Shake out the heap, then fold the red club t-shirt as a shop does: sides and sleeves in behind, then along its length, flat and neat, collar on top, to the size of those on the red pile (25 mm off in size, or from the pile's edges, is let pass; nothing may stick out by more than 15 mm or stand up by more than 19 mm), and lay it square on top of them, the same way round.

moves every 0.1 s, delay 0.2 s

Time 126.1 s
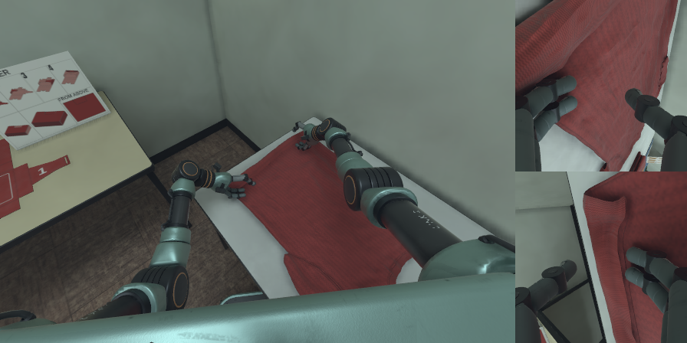C553 R548665420467573560535568436051t500466645i512533647m488533647e565596310 L492664352578561515560421512049t500534646i512467647m488467647e450623264 E494554

B505503500
B505503500
B504503500
B504503500
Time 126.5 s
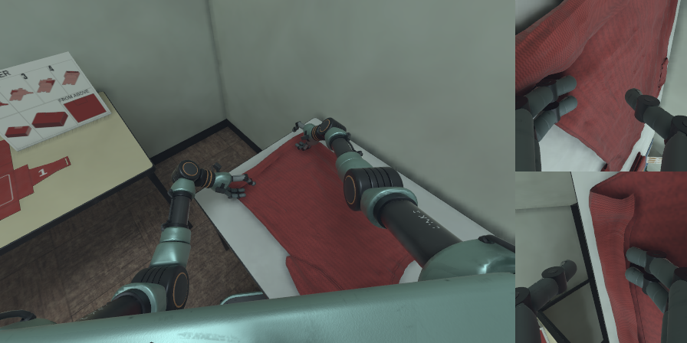C553 R548665420467573560535568436051t500466645i512533647m488533647e565596310 L492664352578561515560421512049t500534646i512467647m488467647e450623264 E494554

B505503500
B505503500
B505503500
B505503500
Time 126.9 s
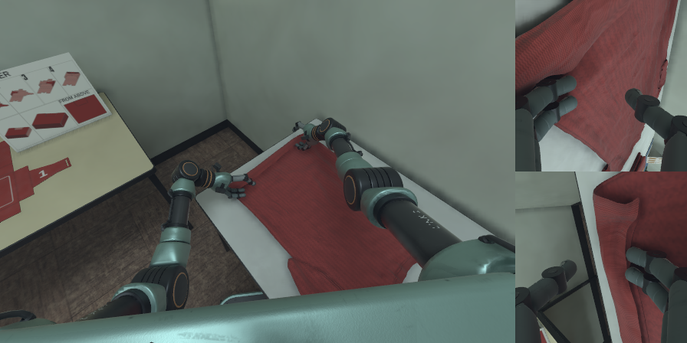C553 R548665420467573560535568436051t500466645i512533647m488533647e564596310 L492664352578561515560421512049t500534646i512467647m488467647e450623264 E494554

B505503500
B505503500
B504503500
B504503500
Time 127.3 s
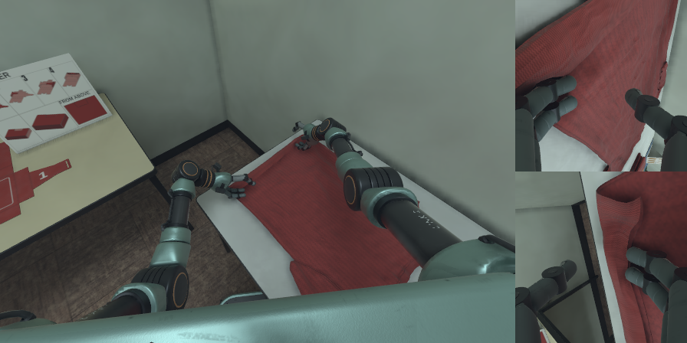C553 R548666420467573560535568436051t500466645i512533647m488533647e565596309 L492664352578561515560421512049t500534646i512467647m488467647e450623263 E494554

B504503500
B505503500
B504503500
B504502500
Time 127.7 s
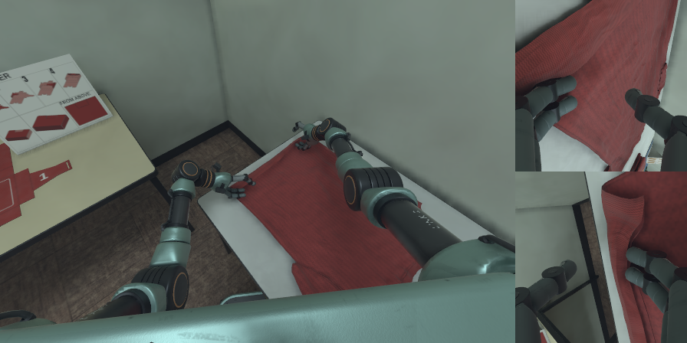C553 R548665420467573560535568436051t500466645i512533647m488533647e565596310 L492664352578561515560421512049t500534646i512467647m488467647e450623264 E494554

B504502500
B504502500
B503503500
B503502500
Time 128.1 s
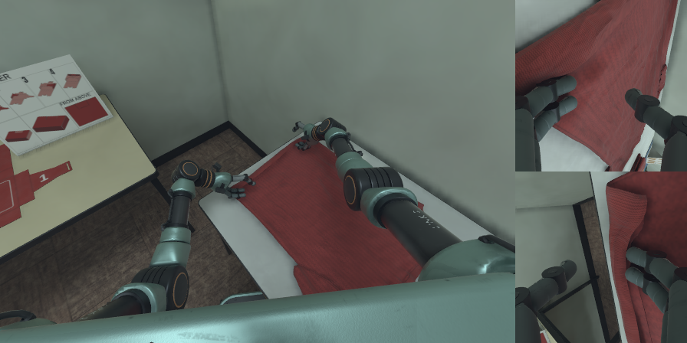C553 R548665420467573560535568436051t500466645i512533647m488533647e565596310 L492664352578561515560421512049t500534646i512467647m488467647e450623264 E494554

B503502500
hold
B502501500
B502501500
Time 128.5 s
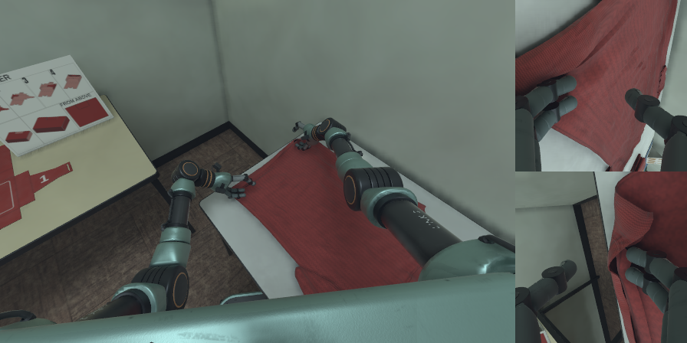C553 R548665420467573560535568436051t500466645i512533647m488533647e565596310 L492664352578561515560421512049t500534646i512467647m488467647e450623264 E494554

Ri500499500
B501501500
hold
hold
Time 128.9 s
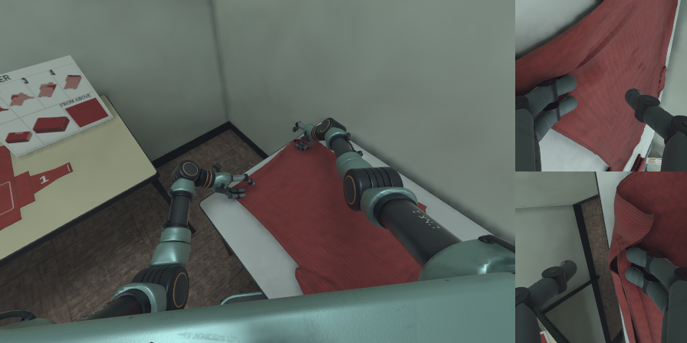C553 R548666420467573560535568436051t500466645i512533647m488533647e565596310 L492664352578561515560421512049t500534646i512467647m488467647e450623263 E494554

hold
B501501500
B502502500
B504503500
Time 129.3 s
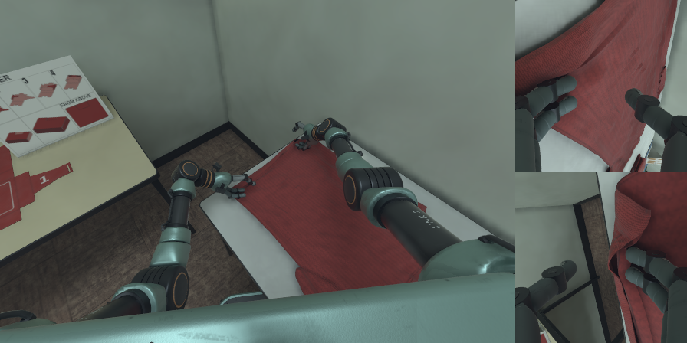C553 R548665420467573560535568436050t500466645i512533647m488533647e564596310 L492664352578561515560421512049t500534646i512467647m488467647e450623264 E494554

B505503500
B507504500
B507505500
B508505500
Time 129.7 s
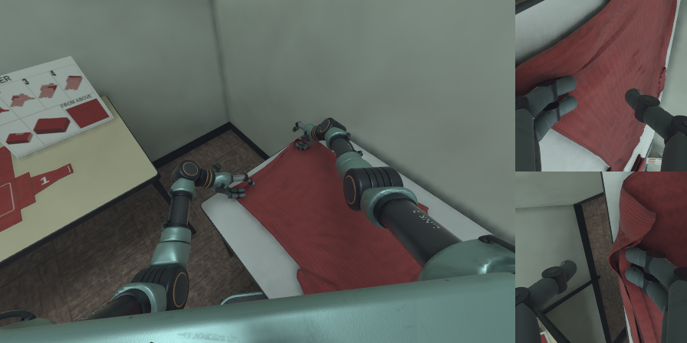C553 R548665420467573560535568436050t500466645i512533647m488533647e565596310 L492664352578561515560421512049t500534646i512467647m488467647e450623264 E494554

B508505500
B509506500
B509506500
B508505500
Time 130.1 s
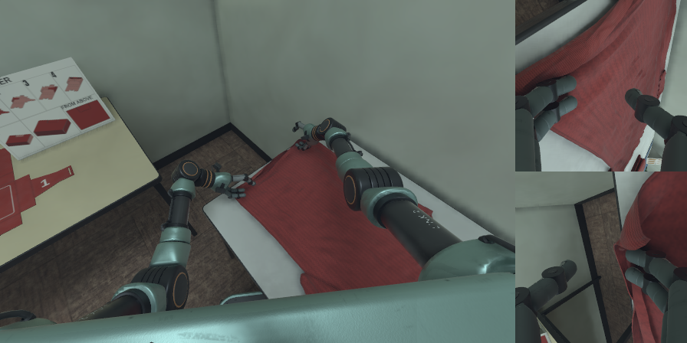C553 R548665420467573560535568436050t500466645i512533647m488533647e565596310 L492664352578561515560421512049t500534646i512467647m488467647e450623264 E494554

B507505500
B506504500
B505503500
B503502500
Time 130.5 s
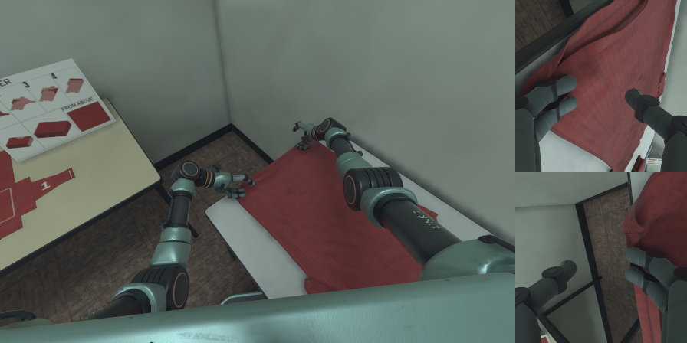C553 R548666420467573560535568436050t500466645i512533647m488533647e565596309 L492664352578561515560421512049t500534646i512467647m488467647e450623263 E494554

hold
hold
hold
hold
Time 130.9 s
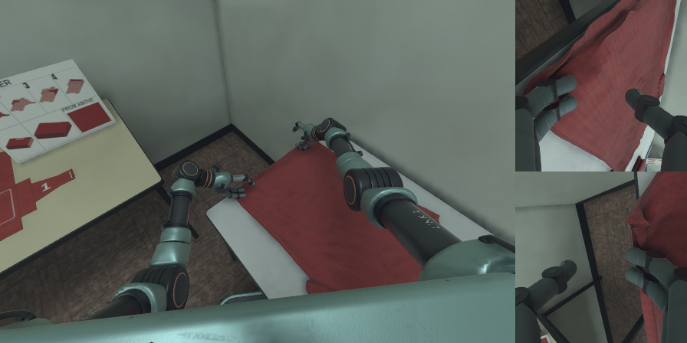C553 R548666420467573560535568436050t500466645i512533647m488533647e565596309 L492664352578561515560421512049t500534646i512467647m488467647e450623263 E494554

hold
hold
hold
hold
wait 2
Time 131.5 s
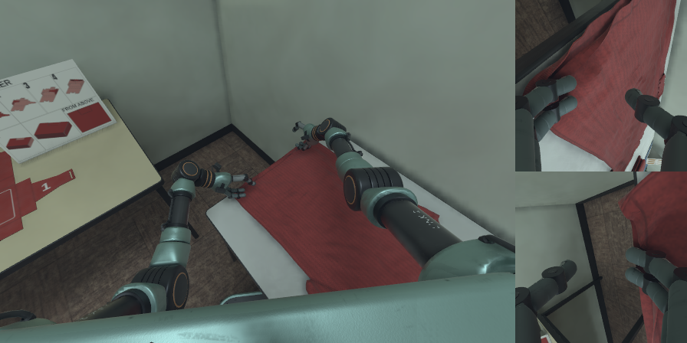C553 R548666420467573560535568436050t500466645i512533647m488533647e564596310 L492664352578561515560421512049t500534646i512467647m488467647e450623264 E494554

R499495498 L496499502
R499492499 L492499506
R498490499 L490498507
R498490500 L490498507
R498490500 L490498507
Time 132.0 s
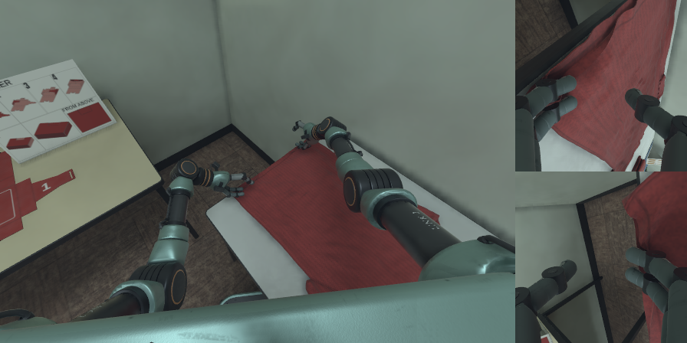C553 R548664420467573560535568436050t500466645i512533647m488533647e564597309 L490664354578561515560421512049t500534646i512467647m488467647e448623265 E494554

R499489499 L490497507
R500485492 L489490504
R502480485 L487482501
R503475479 L485477498
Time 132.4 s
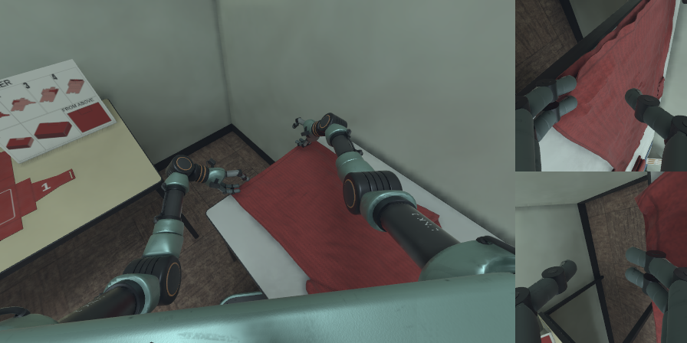C553 R547661421467573560535568436050t500466645i512533647m488533647e565598308 L486664357578561515560421512049t500534646i512467647m488467647e445621268 E494554

R504471477 L484473498
R505473477501497499500 L482475497501502501500
R507483481502491495500 L482484495503505504500
R509494485503485492500i500501500 L484494493504508506500t500501500
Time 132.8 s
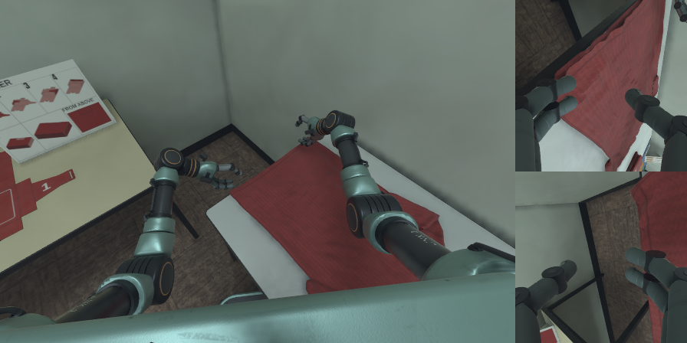C553 R549650413467573560536568436050t500466645i512533647m488533647e567608299 L479654357577561515560421512049t500534646i512467647m488467647e441621269 E494554

R510497487504483491500 L485498492505509507500
R510497487504483491500 L485498492505510507500
R510497487504483491500 L485498491505510507500
R510496486504482491500t500499500m500501500 L485497491506510507500t500501500i500499500m500499500
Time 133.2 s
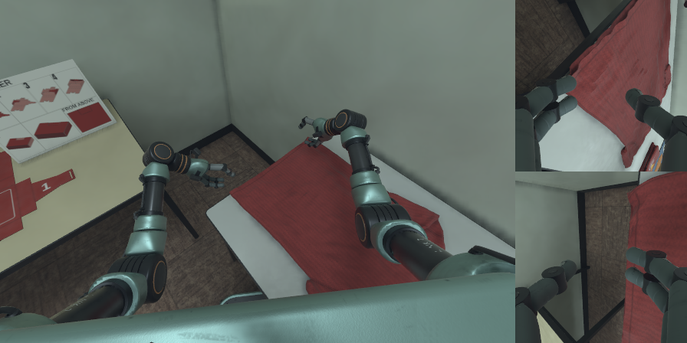C553 R553647406464574556555566448051t500466645i512533647m488533647e572611294 L472651354573567511568426500050t500534645i512467647m488467647e437621269 E494554

R511497486504482491500 L485497491506509507500
R510497486504483491500 L485498492505509507500
R510497487504483491500 L485498492505510507500
R510497487504483491500t500499500i500501500 L484498492505510507500i500499500m500499500
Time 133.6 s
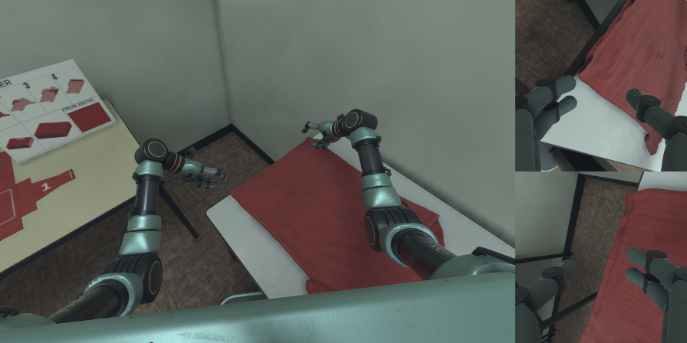C553 R557647401460576551574559468051t500465645i512534647m488534647e578611292 L466651351567573507573434485051t500535645i512467647m488467647e435621269 E494554

R510497487504483491500 L484498491506510507500
R510497486504483491500 L485498490506509508500
R510497486504483491500 L486498491505509507500
R510497486504483491500i500501500m500501500 L485498491505510507500t500501500i500499500m500499500
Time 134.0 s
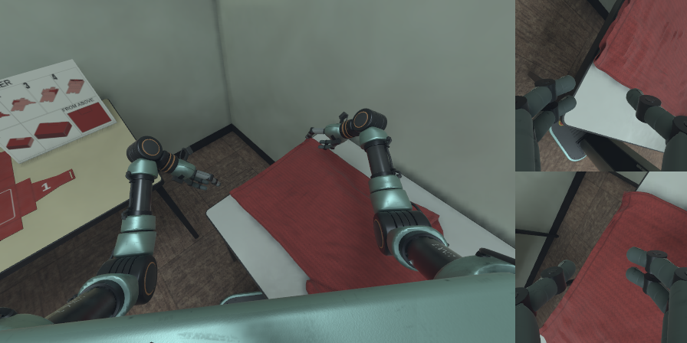C553 R561646396459579545586550491052t500465645i512534647m488534647e582611290 L459651348560580504577443469052t500535645i512466647m488466647e432621268 E494554

R510497487504483490500 L485498491505510507500
R508497489503485492500 L487498492504508506500
R504498493502492496500 L493498495502504504500
hold
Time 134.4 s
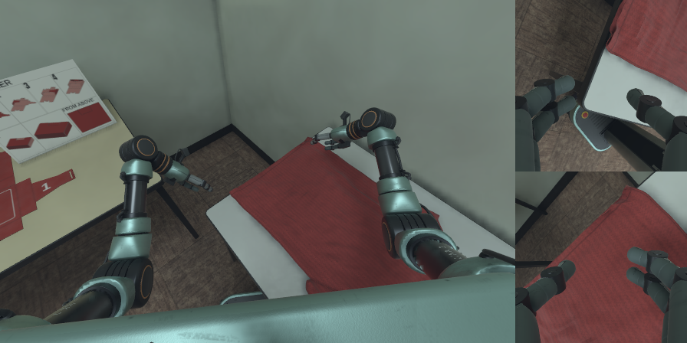C553 R565645390459582540591537516053t500465645i512535647m488534647e586611288 L453650345552585502577454455053t500536645i512465647m488466647e430621267 E494554

hold
R500499499500500500500 L500499500
hold
R501498497501497498500 L497499498501502501500
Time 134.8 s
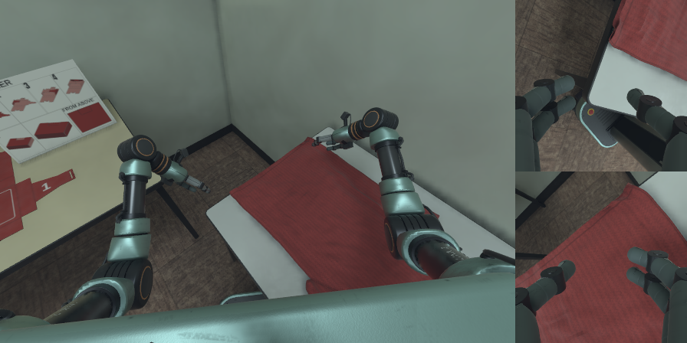C553 R566645389459583539591535520053t500465645i512535647m488535647e587611288 L452650344550587502577457453053t500536645i512465647m488465647e430621266 E494554

R505497493502491495500 L492499495503505503500
R509497488503486492500t500499500m500501500 L487498492505508506500t500501500m500499500
R510497486504483491500 L485498490506509507500
R510497486504483491500 L485498490506509507500
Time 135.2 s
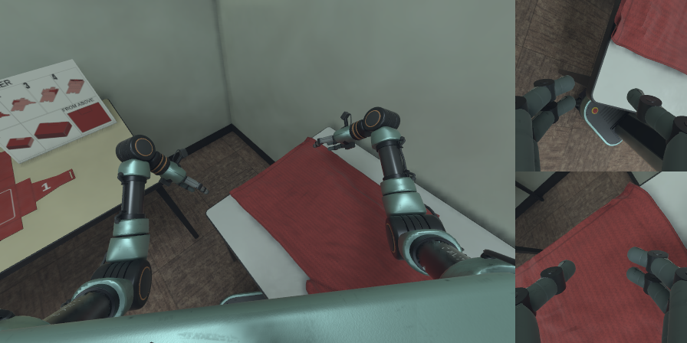C553 R567645388460583538591532526053t500465645i512535647m488535647e588611287 L451650343549587502576459450053t500536645i512465647m488465647e430621266 E494554

R510496486504483491500 L485498491505510507500
R509497486504483491500t500499500i500501500 L484498491505510508500i500499500
R509497487504483491500 L485498491505510507500
R510497486504483490500 L485499490505509507500
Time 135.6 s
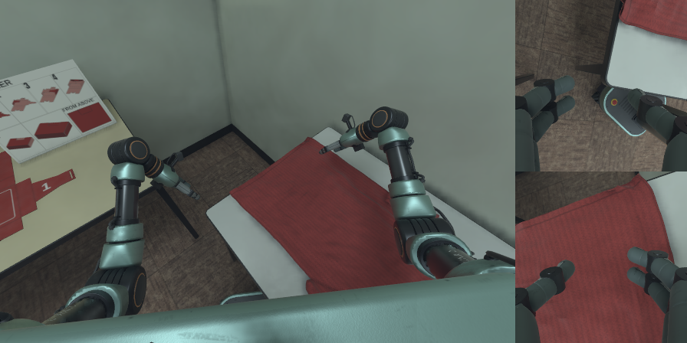C553 R571644382463587533584517551054t500464645i512535647m488535647e592611285 L444650340539592503571472435054t500536645i512465647m488465647e427622263 E494554

R510497486504483490500 L485498491506509507500
R510497486504482491500i500501500m500501500 L484498491506510508500t500501500i500499500m500499500
R509497487504483491500 L485498491505510507500
R509497486504483491500 L485498491505509507500
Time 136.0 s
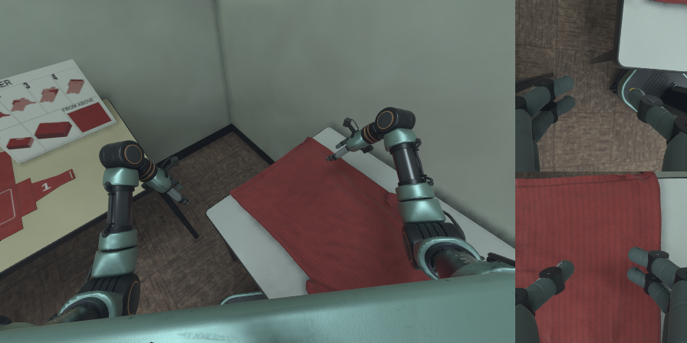C553 R576643377467590529570502571055t500463645i512535647m488535647e595610283 L437649336530595507564485425055t500536645i512465647m488465647e425623259 E494554

R509497486504483491500 L485498491505509507500
R510497486504482490500t500499500i500501500m500501500 L484499490506510508500t500501500i500499500m500499500
R510497486504483490500 L485499490506510507500
R509497486503484491500 L485499491505509507500
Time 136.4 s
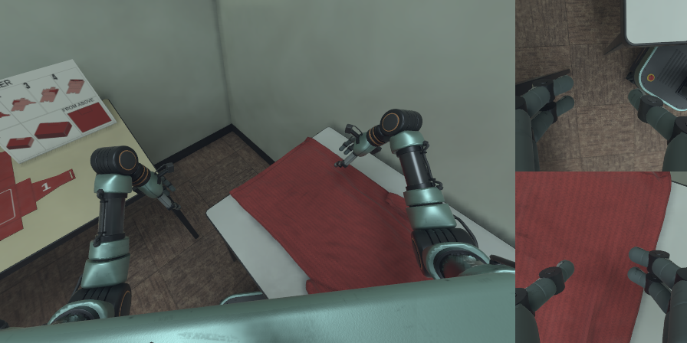C553 R579643372472592527553491584056t500463645i512536647m488536647e599610279 L431649334522597510555496417056t500537645i512464646m488464647e421624255 E494554

R509497486504483491500 L485498491505509507500
R510497486504482491500t500499500i500501500m500501500 L484498491505509508500i500499500m500499500
R510497486504483491500 L485499490505509507500
R509497486504483491500 L485498491505510507500
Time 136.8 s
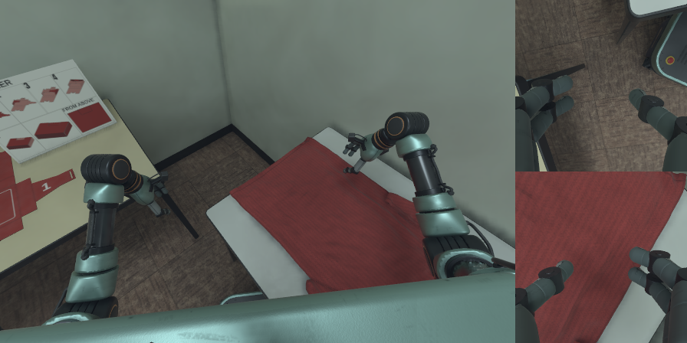C553 R584642366479594526525479595057t500463645i512536647m488536647e603610275 L424649330512598516541509409057t500538645i512463646m488464647e417624249 E494554

R509497486504483491500 L485498490505510507500
R509497486504483491500i500501500m500501500 L485499490506509507500t500501500m500499500
R510498486504484491500 L485499491506509507500
R510498486504483490500 L484499491506509507500
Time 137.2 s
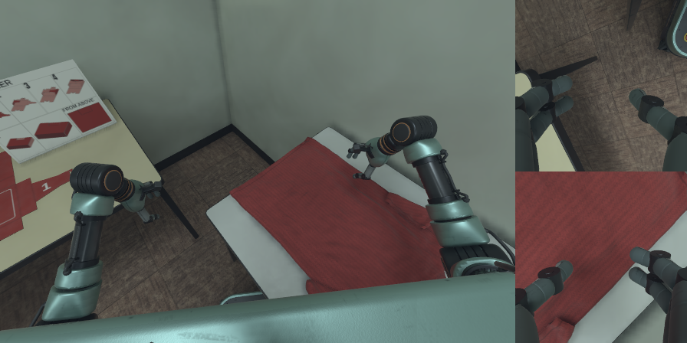C553 R588641361484595527501473596058t500462645i512537647m488537647e609608270 L418648327505598521529519406058t500538645i512463646m488463646e410622242 E494554

R510497486504483490500 L484498491505509507500
R508497488503486492500 L487499491504508506500
R504498493502492496500 L493499495503505503500
L498500498501502501500
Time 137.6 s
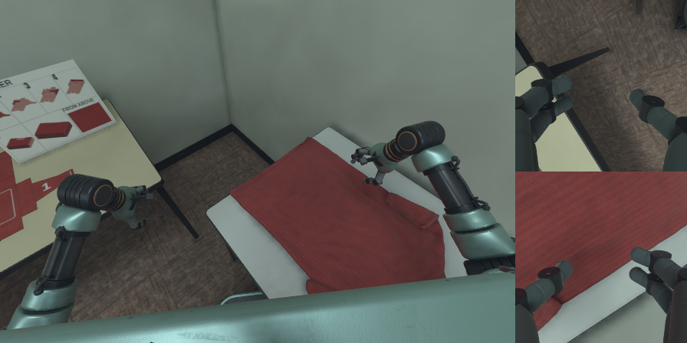C553 R592640355491595530471469591059t500462645i512538647m488537647e616604264 L411648323498596529512529405059t500538645i512463646m488462646e400618233 E494554

L500499500
hold
hold
hold
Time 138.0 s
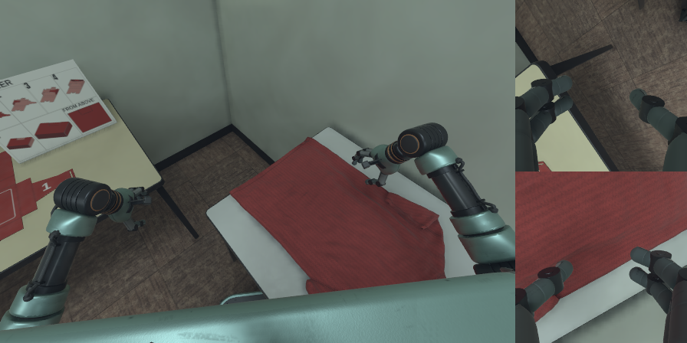C553 R593640354492595530466469589059t500462645i512538647m488537647e618602262 L410648323497595531508531405059t500539645i512463646m488462646e397616230 E494554

R500499499
hold
R500499500
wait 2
R500499499
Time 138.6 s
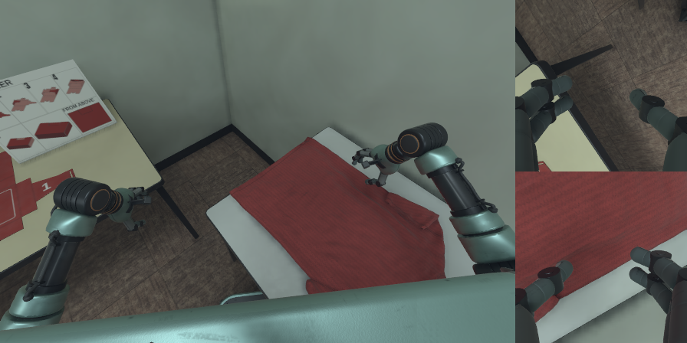C553 R593640354492595530466469589059t500462645i512538647m488537647e618602262 L410648323497595531509531405059t500539645i512463646m488462646e397616230 E494554

B500501496
B500504488
B499507478
B498511468
B498514459
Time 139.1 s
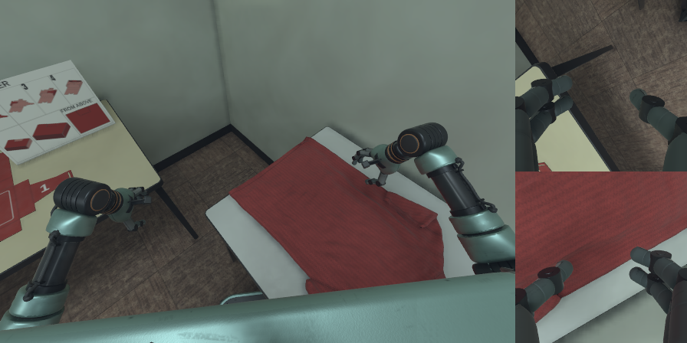C553 R593640355492595530467469589059t500462645i512538647m488537647e618602262 L410648323497595531509531405059t500539645i512463646m488462646e397616230 E494554

B498517449
B498519442
B497522434
B497523429
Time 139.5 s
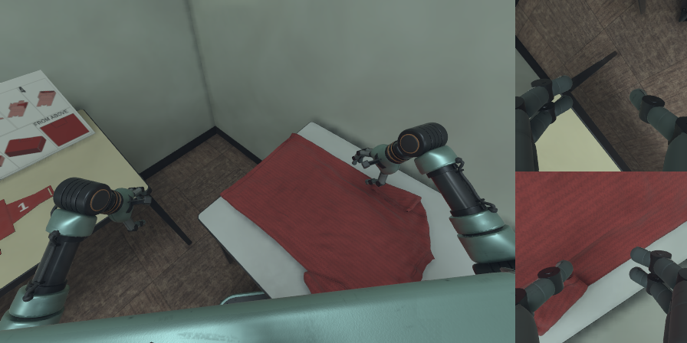C553 R593640355492595530467469589059t500462645i512538647m488537647e618602260 L410648323497595531509531405059t500539645i512463646m488462646e396616232 E494554

B498525422
B498526419
B497527418
B497527417
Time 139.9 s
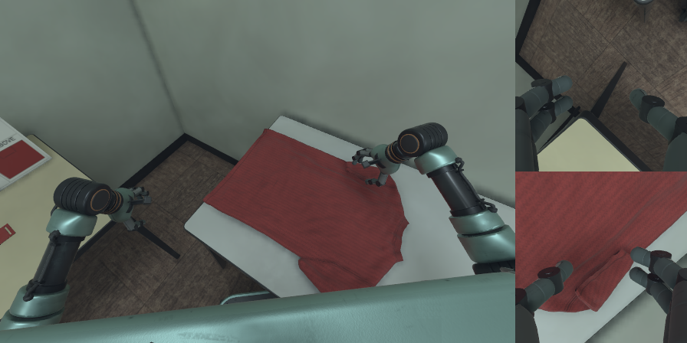C553 R593640355492595530467469589059t500462645i512538647m488537647e618602262 L410648323497595531509531405059t500539645i512463646m488462646e397616231 E494554

B498528415
B498527418
B497526420
B497525422
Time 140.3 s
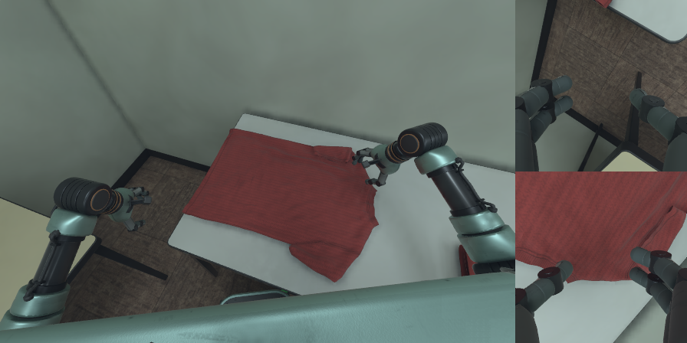C553 R593640355492595530467469589059t500462645i512538647m488537647e618602262 L410648323497595531509531405059t500539645i512463646m488462646e397616231 E494554

B497523429
B498521434
B498519443
B498516451
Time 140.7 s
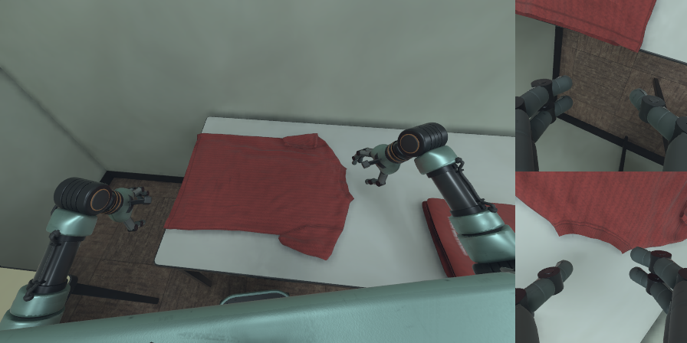C553 R593640355492595530467469589059t500462645i512538647m488537647e618602262 L410648323497595531509531405059t500539645i512463646m488462646e397616231 E494554

B498514459
B499510469
B499507478
B499503489
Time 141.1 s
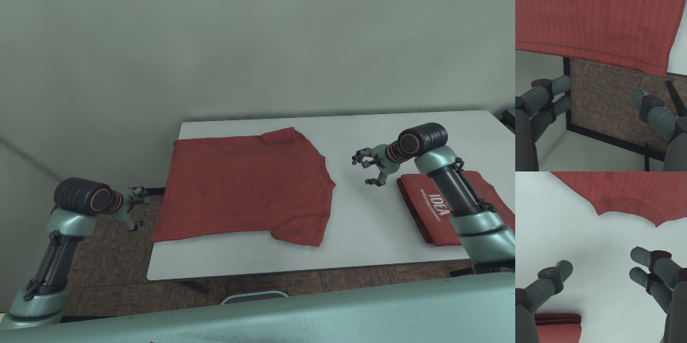C553 R593640355492595530467469589059t500462645i512538647m488537647e618602262 L410648323497595531509531405059t500539645i512463646m488462646e398616230 E494554

hold
hold
B501501501
B507508505
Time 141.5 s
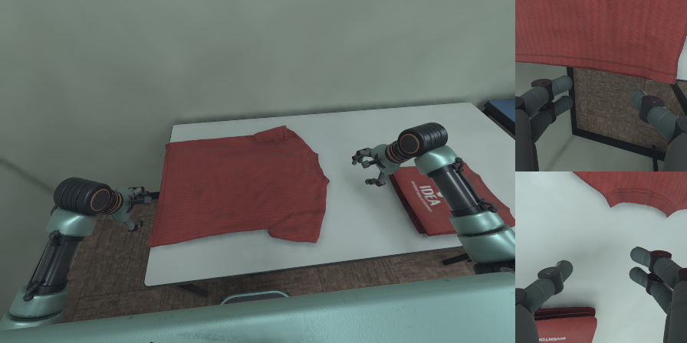C553 R593640355492595530466469589059t500462645i512538647m488537647e618602262 L410648323497595531509531405059t500539645i512463646m488462646e398616230 E494554

B515519512
B521526517
B519524516
B510513509
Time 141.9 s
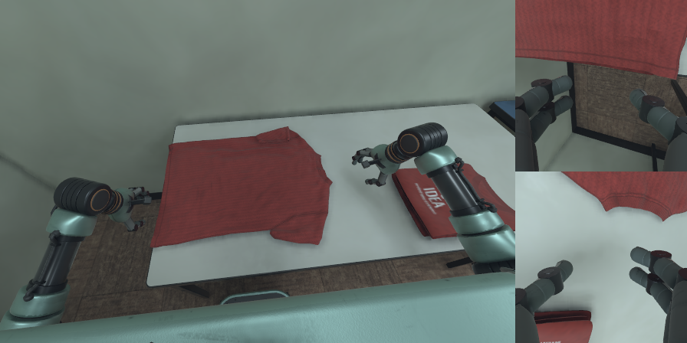C553 R592641355491595530467468589059t500462645i512538647m488537647e616602263 L409647324497595531508531405059t500539645i512463646m488462646e395616232 E494554

hold
hold
hold
hold
